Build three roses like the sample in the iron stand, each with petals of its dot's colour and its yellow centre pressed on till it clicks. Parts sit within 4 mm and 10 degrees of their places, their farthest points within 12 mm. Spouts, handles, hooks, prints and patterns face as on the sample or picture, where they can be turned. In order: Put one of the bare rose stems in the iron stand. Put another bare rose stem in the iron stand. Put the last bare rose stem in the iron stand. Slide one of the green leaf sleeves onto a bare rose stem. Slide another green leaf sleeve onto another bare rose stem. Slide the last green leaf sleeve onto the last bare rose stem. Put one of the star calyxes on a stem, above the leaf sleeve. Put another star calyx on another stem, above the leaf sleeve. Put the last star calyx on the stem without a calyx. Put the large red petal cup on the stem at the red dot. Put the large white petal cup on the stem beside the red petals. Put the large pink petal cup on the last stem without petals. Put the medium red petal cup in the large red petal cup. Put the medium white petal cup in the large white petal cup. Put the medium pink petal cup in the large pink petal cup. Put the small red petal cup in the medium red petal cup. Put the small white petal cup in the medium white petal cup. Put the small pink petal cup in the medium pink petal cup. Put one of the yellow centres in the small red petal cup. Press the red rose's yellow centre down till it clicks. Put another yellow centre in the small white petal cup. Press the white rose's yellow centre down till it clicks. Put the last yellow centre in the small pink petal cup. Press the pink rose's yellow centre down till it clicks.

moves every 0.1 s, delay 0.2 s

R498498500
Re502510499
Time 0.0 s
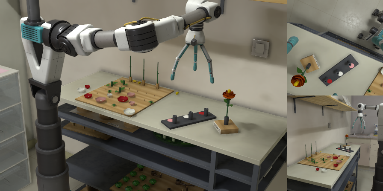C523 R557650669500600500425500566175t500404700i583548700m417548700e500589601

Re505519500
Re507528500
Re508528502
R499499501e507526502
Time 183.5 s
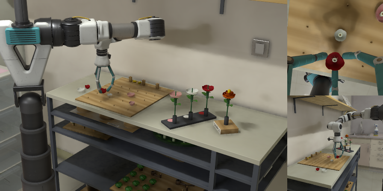C523 R453710776500600500563500422037t500474700i521512699m478512699e517612714

R563481473e503511424
R563481473e499509428
R564481473e495508434
R564480473e492505443
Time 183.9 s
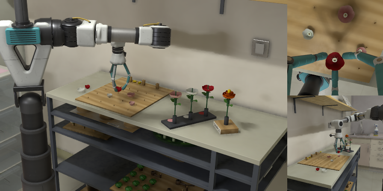C523 R475704767500600500563500422037t500474700i521512699m478512699e519615689

R564480473e490505449
R563481474
R563481474
R563481474e491499468
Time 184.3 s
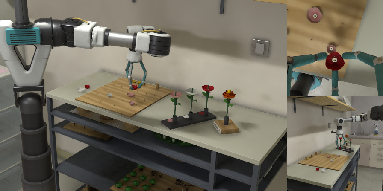C523 R497698759500600500563500422037t500474700i521512699m478512699e516617670

R564481474e492499474
R564480474e493501480
R564480474e494498483
R563480474e496496489
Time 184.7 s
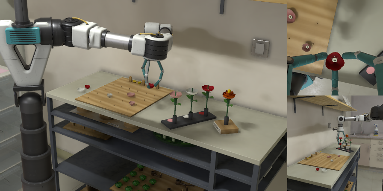C523 R518692750500600500563500422037t500474700i521512699m478512699e513617660

R563481474e498494494
R563481474e500494499
R563481474e502495504
R563481475e503495507
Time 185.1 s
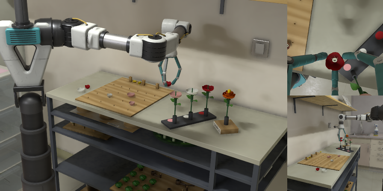C523 R540686742499600500563500422037t500474700i521512699m478512699e512615656

R562481475e505495512
R559481476
R552484479
R543486482
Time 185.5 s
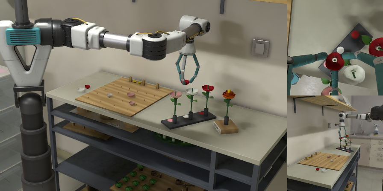C523 R562680733499600500563501422037t500474700i521512699m478512699e513613658

R531489487
R521492491
R511495495
hold
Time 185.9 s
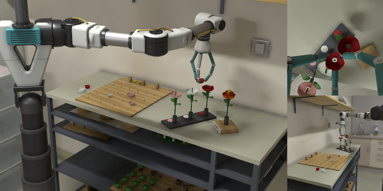C523 R576676727499600500563501422037t500474700i521512699m478512699e514610662

R500498500
hold
hold
hold
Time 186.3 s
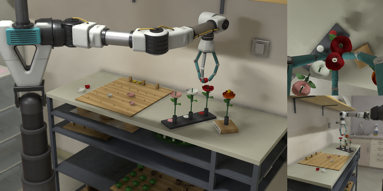C523 R579675726500600500563500422037t500474700i521512699m478512699e514610663

hold
R498498502
R497498502
hold
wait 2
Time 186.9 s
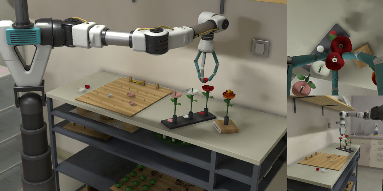C523 R579675727500600500563500422037t500474700i521512699m478512699e514610663

R505502504
R512505507
R517507510
R517507511
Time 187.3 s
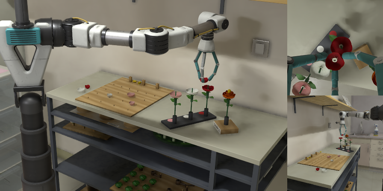C523 R580676728500600500563500422037t500474700i521512699m478512699e515610665

R511506507e507507523
R505505504e504507516
R500505501
R499504500
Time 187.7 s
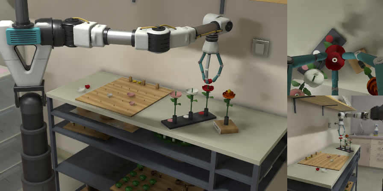C523 R585678730500600500563500422037t500474700i521512699m478512699e516611670

R498505500
R498506501
R497511501
R497514501
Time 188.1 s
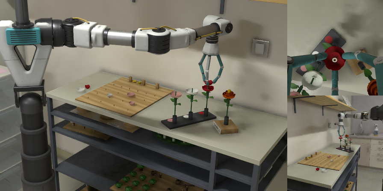C523 R585681730500600500563500422037t500474700i521512699m478512699e516612670

R497511501
R498506500
hold
hold
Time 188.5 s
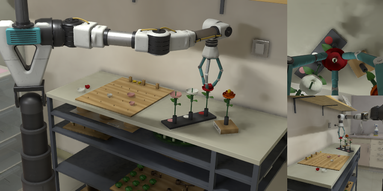C523 R585685731500600500563500422037t500474700i521512699m478512699e516613670

hold
R498498500i501500500
R498497500t500498500i503502500m498502500
Rt500495500i505503500m495503500
